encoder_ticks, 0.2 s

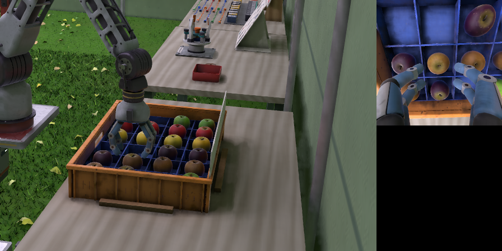R joints 25 27 113 0 40 -25, 750 -211 106, 1 0 -100, 100 -1 1, 60, tips 19 -38 146, 18 38 146, -18 37 146, -18 -38 146. Torso joints 378. Base. Camera 1075 -1788 797, -10 93 -35, 99 13 6
2331,2354,3333,2049,2499,1768,60,19,-38,146,18,38,146,-18,37,146,-18,-38,146,378,0,0,2048

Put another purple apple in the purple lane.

2368,2359,3297,2049,2531,1732,63,18,-39,146,18,40,146,-18,39,146,-18,-39,146,378,0,0,2048
